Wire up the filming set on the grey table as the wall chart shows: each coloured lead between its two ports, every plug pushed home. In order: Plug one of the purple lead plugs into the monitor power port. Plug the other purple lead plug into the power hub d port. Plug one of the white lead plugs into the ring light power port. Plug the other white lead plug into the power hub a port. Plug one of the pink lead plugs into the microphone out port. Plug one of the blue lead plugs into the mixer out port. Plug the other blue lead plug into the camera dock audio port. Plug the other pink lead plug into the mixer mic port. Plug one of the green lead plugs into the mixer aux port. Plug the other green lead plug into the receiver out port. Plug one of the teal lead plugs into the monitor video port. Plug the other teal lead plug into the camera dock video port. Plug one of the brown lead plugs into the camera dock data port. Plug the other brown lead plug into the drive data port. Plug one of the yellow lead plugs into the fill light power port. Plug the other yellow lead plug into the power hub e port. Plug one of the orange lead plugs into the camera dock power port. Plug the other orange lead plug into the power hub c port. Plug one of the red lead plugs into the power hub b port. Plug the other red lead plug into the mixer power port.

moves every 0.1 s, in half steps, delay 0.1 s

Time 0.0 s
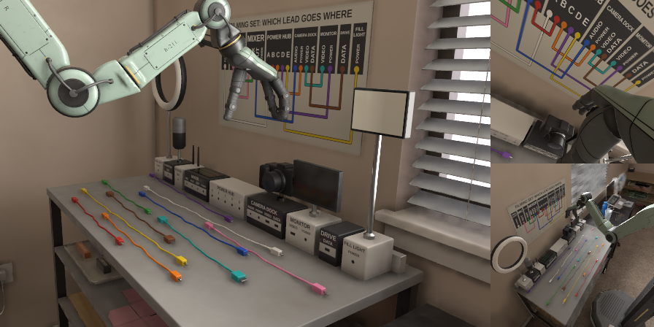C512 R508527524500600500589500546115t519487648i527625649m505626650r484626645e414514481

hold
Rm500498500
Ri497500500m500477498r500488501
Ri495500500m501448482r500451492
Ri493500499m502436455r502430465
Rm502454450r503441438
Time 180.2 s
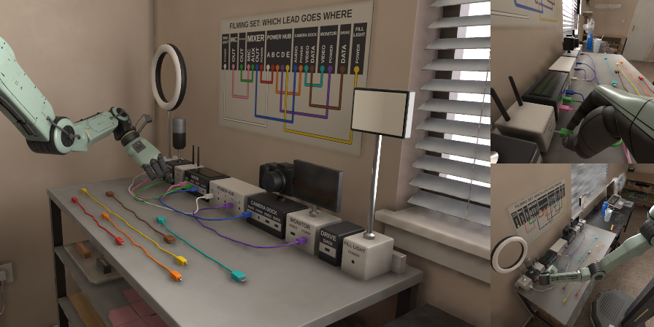C512 R436592609544585529550504414001t520542648i522570650m508554577r486551568e375546533

R504500500506500504500
R504500500506500504500
R505498502
R509498505503500501500
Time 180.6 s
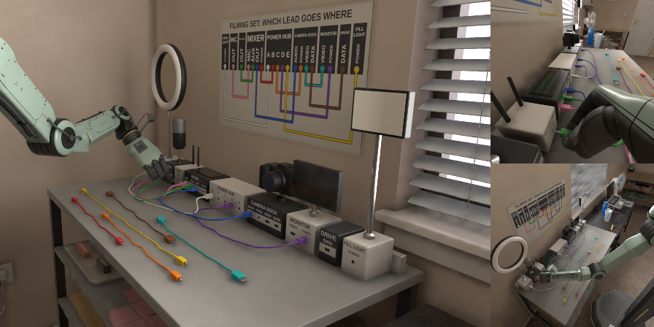C512 R437592609541585533550509414001t520542648i522570650m508554577r486551568e376547532

R510500509
R510500509
R509500505
R505500502t502508498i501491497m500500499
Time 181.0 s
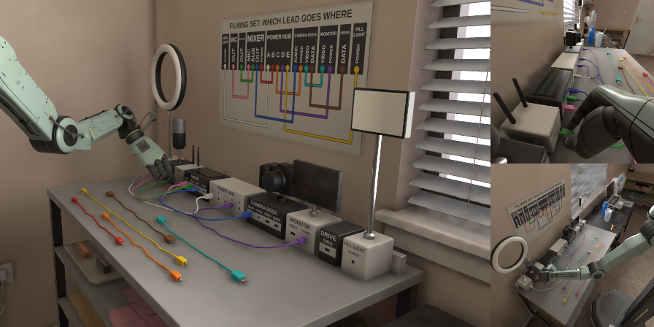C512 R439592611541585533550510414000t519543648i522570650m508554577r486551568e377545533

Rt503510497i502490496
Rt502508498i501491497
Rt502510497i501490497
Rt503511497i502489497
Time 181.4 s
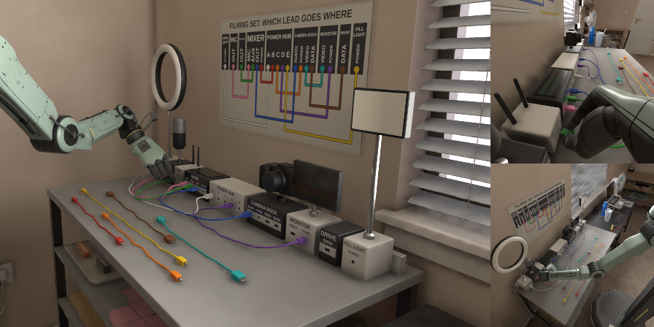C512 R439592611541585533550510414000t519543648i521570650m508554576r486551568e378545533

Rt503513496i502487496
Rt503514496i502486495
Rt503515495i503485494
hold
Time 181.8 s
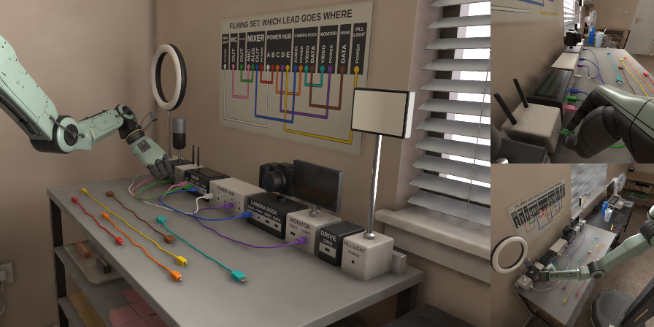C512 R439592611541585533550510414000t520543648i522569650m508554576r486551568e378545533

hold
Ri502485495
hold
hold
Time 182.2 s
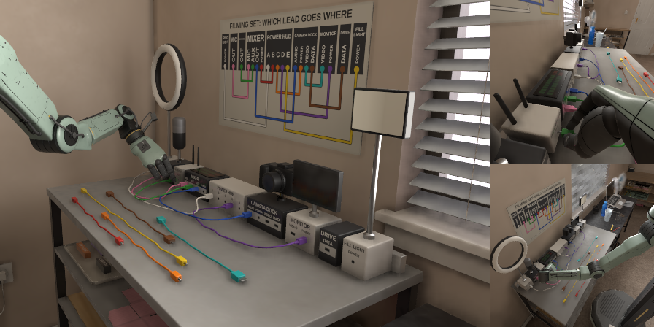C512 R439592611541585533550510414000t520544648i522570650m508554576r486551568e378545533

R503500503500504500500t503518494i502481493
R505502507502508499500t504525490i504474488
R508502510501510497500t505526490i505473488
R508502510501510497500t506526489
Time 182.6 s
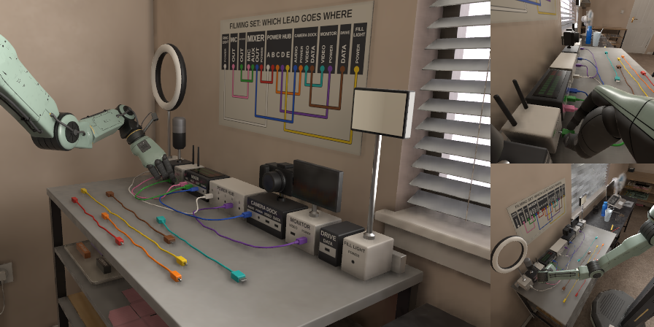C512 R439592612543585532547510412000t519544648i522569650m508554576r486551568e378543535

R508502510501512497500
R511502511503512497500
R511502513504510499500
R513504512502508499500
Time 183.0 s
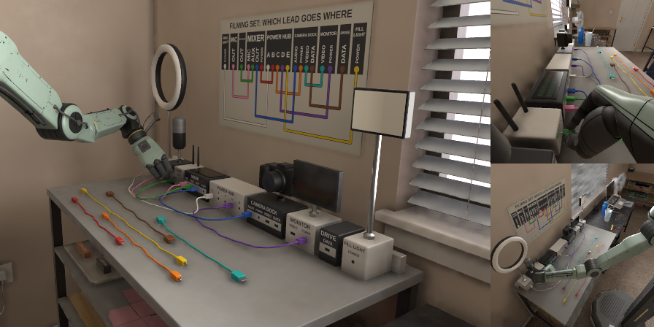C512 R440592613547583529539510408000t517545647i521570650m508554576r486551568e379538540

hold
Rt510524491
hold
hold
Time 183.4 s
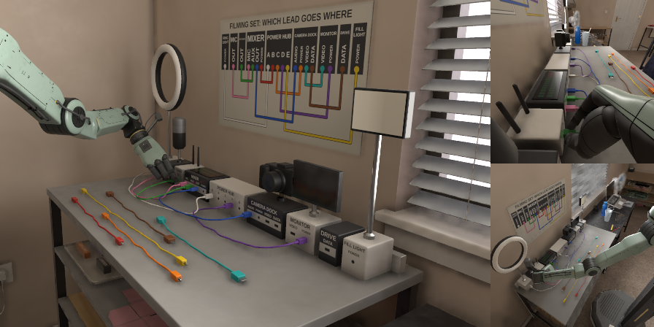C512 R441592613548583528536510407000t517546647i521570650m508554576r486551568e380534542

R505502502500494500500t509520493i504477491
R504502500500488500500t510516495i504480493
R501500497499486503500t509514496i503482494
R500500496499486503500t508513496i502484494
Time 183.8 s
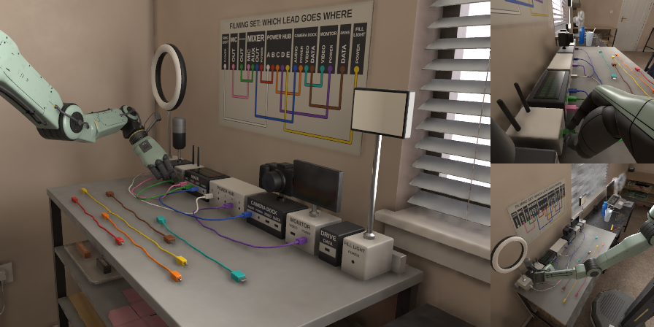C512 R441592613546584530542510410000t518545648i522570650m508554576r486551568e379537540

R501500497t507512497i501485495
Ri502487495
Rt507512497i502488496
Rt507511496
Rt505508497i501491497
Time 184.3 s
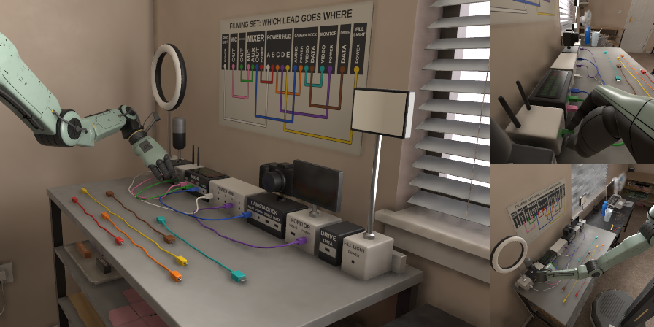C512 R441592613544584532546510412000t520543648i522570650m508554576r486551568e379541536

R503500501t501503499i500497499
Rt499500500i500501500
R503498501t500499500
R500496500
R497494497t501499500i500501500
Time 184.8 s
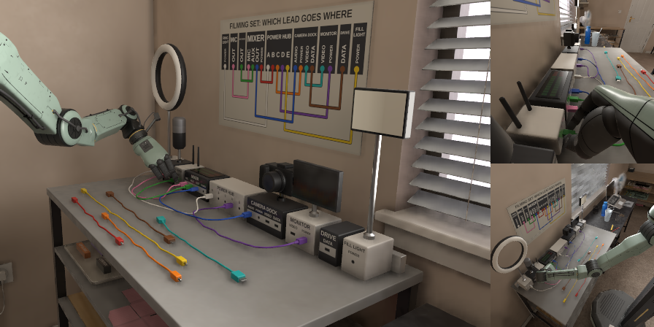C512 R441592613544584532546510412002t519541648i521572650m508554576r486551568e379541537

R493492494t500498500
R491486493i499502499
R488484492t500498500i500501499m500499503r500499503
R487484490i499501500m500499505r500498507
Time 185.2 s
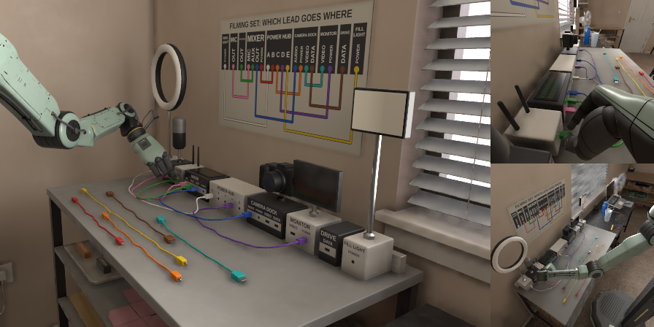C512 R439589611544584532546510412005t519540648i521573649m508554576r486551568e378543535

R487486490i500500501m500499509r501497508
R493492492m500500508r500498508
R497496497m500500504
Rm500500503r500500503
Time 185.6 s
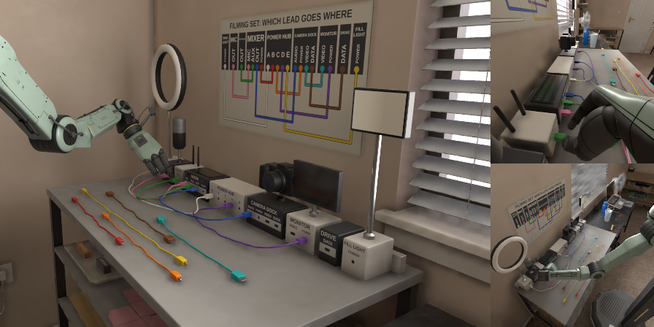C512 R437587610544584532546510412005t519539648i521573650m508552585r487548577e377545534

Rm499500503
R503500497500498500500t500498501i499502500
R512498476499494503500t500496501i499504500m500500503r500500501
R524496452496490506500t500496500
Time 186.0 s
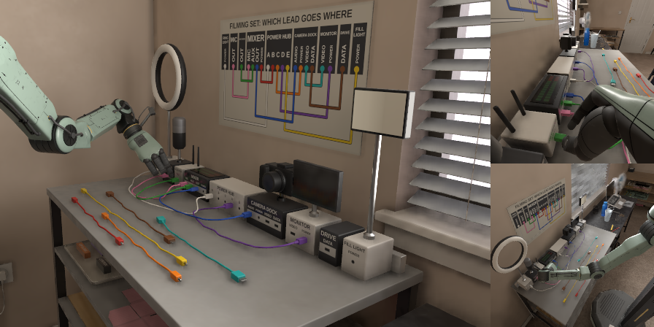C512 R438587609543584532547510412006t519538649i521574650m508552588r487548579e377545533

R531494432494486507500m500500501
R537494421492482507500
R541494413489478511500
R544494410487474511500
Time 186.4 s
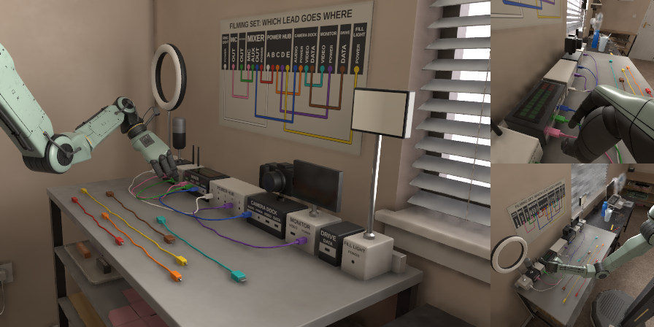C512 R444586593533588533557509418011t519535648i521577650m508552590r487548580e379555521

R543494412485472512500
R542494415485472510500
R539494418484472508500
R536494423482470509500
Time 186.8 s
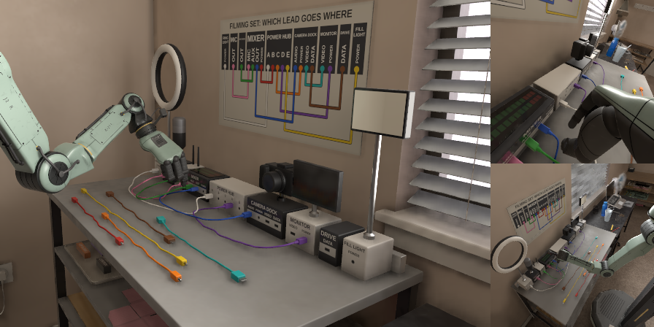C512 R454584571516595528575507434011t519535648i521577650m508552590r487548580e383565503

R536494428482470509500
R537494430481472507500
R535496430481472507500
R533494431481472506500
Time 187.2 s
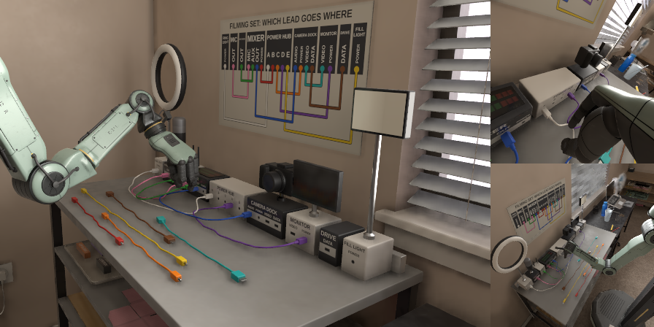C512 R460583557505598518586505450011t519535648i521577650m508552590r487548580e385567497

R531494432480472504500
R530496434480472504500
R531496436480472504500
R531496436479470502500
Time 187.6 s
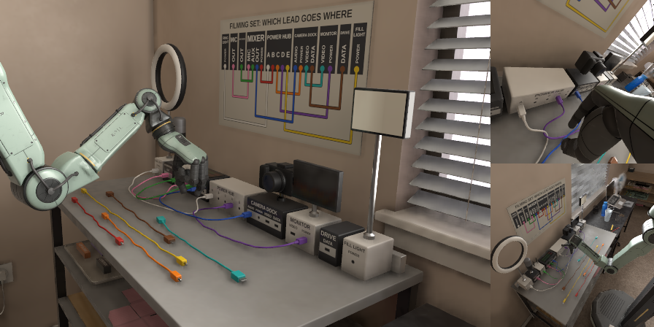C512 R467582541499600504595502469011t519535648i521577650m508552590r487548580e387568490

R530496434481470501500
R528494435480472499500
R528494435480472497500
R529496433480472497500
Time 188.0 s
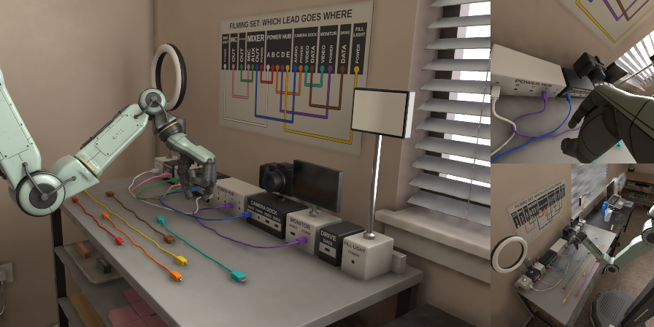C512 R474581524499599486600500495011t519535648i521577650m508552590r487548580e388570483

R528496431480472497500
R528496431481472495500
R529498426480472493500
R528496424480470493500
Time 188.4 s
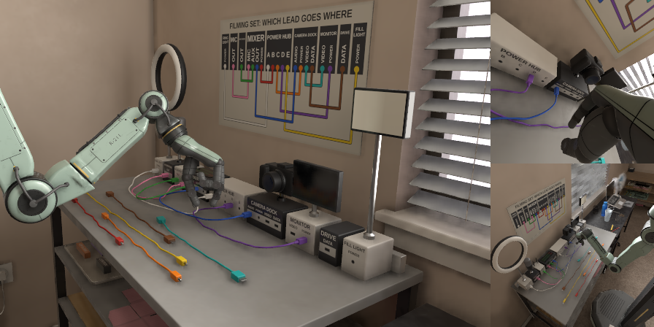C512 R481580507507596472599498517011t519535648i521577650m508552590r487548580e386571477

R529496422482470492500
R532496418483472490500
R533496414483474490500
R533496409483474490500
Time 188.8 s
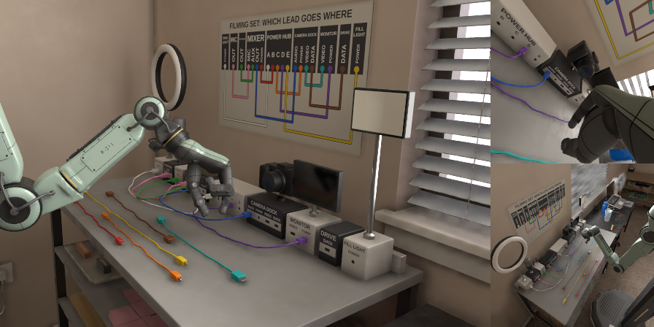C512 R487579491518591463593496536011t519535648i521577650m508552590r487548580e384573471

R535496409485474489500
R535496409487476488500
R533496414487480490500
R529496422491486493500
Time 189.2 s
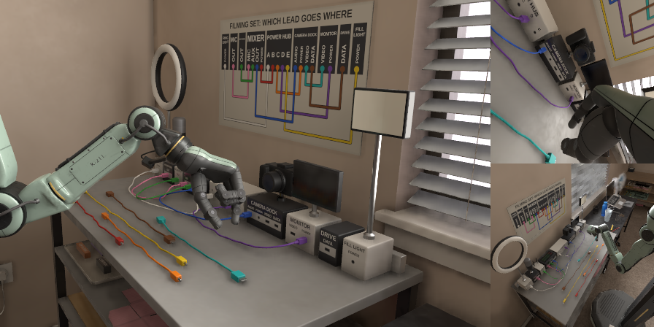C512 R496578468534584458583494556011t519535648i521577650m508552590r487548580e381574464

R523496439496492495500
R517498457497496497500
R510498477
R503498492
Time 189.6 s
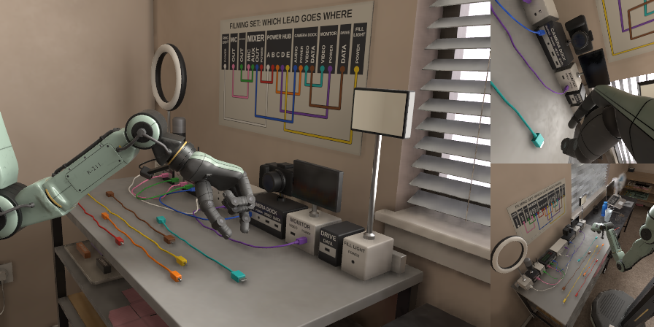C512 R501577458538582458580494559011t519535648i521577650m508552590r487548580e383573462

hold
hold
R500504500
R500518500e498516501
R500532500e500534500
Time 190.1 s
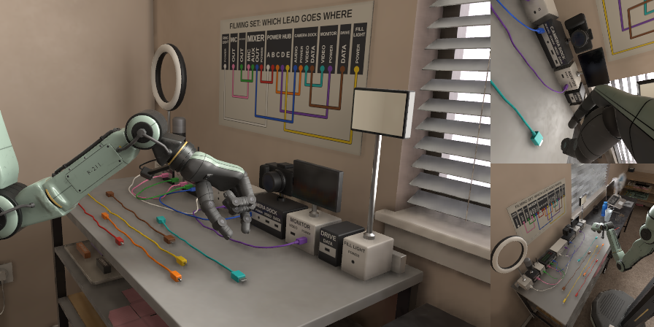C512 R501578457538582458580493559011t519535648i521577650m508552590r487548580e383574462

R500540500e500542500
R501538502e500540500
R500528500e500532500
hold
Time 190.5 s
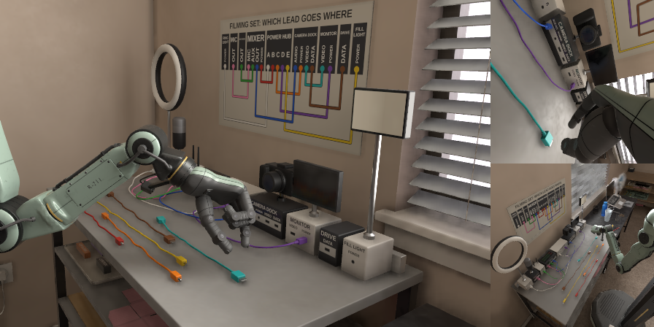C512 R501587458538582457580494559011t519535648i521577650m508552590r487548580e383583462

R500500500
hold
hold
R500504500
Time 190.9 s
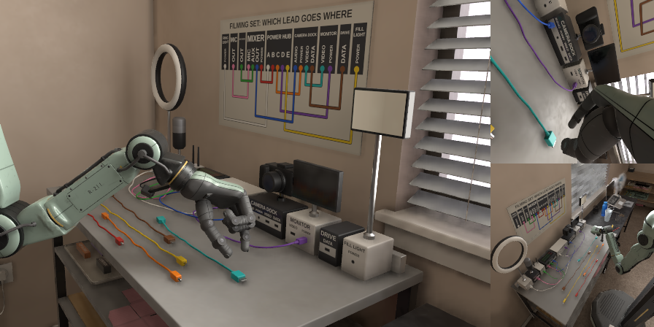C512 R501587458538582457580494559011t519535648i521577650m508552590r487548580e383583462

R501516497
R502528493502502499500
R502534493
R500534496
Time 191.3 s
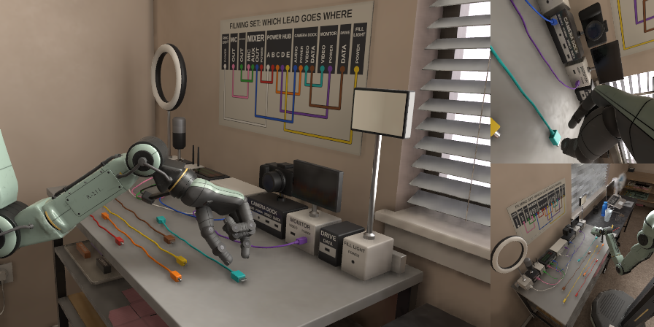C512 R501592456538582458581493558011t519535648i521577650m508552590r487548580e381584461

R499530498
R499526498
R500520500
R500514500500502500500
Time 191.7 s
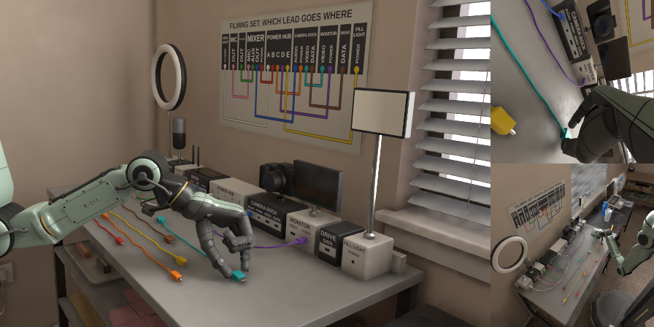C512 R501598456538582458581493558011t519535648i521577650m508552590r487548580e378584461

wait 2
R500504500t502499501
hold
Rt502501501i501497500
Rt502504500i501494500
Rt502506500i501494500
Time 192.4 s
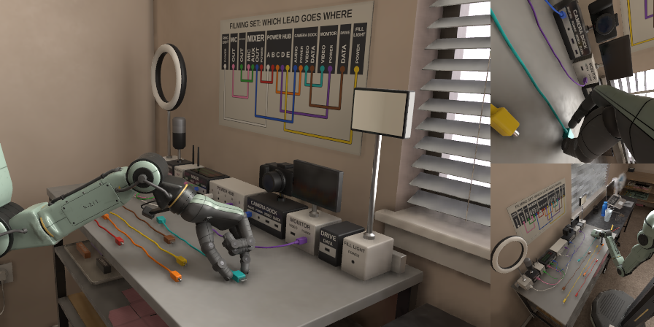C512 R501598456537582457581493558010t518536649i521576650m508552590r487548580e378584462

Rt501506500i500494500
Rt502504499i501496499
Rt502509497i501490496m500500497r500501497
Rt503514495i502486494m500499496r500500496
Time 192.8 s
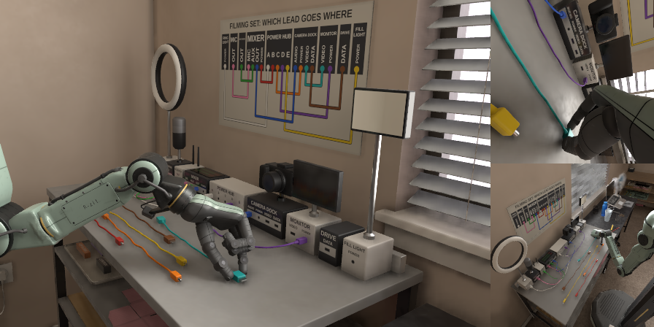C512 R501598456537582457581493558006t518537649i521573651m508552590r487548580e378584462

Rt503516495i502486495m500500496
Rm500500496r500500497
Rt504515496m500500496r500500497
Rm500500496r500500497
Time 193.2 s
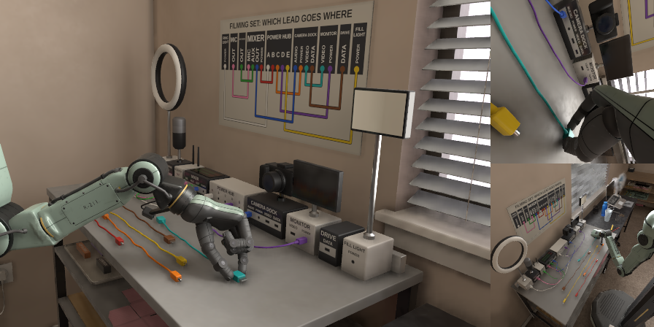C512 R501599456537582457581493558005t517538648i521571650m508553584r487548575e378584462

Rm500500496r500501497
Rm500500496r500501497
R500500500
R500488500m500500497r500501497
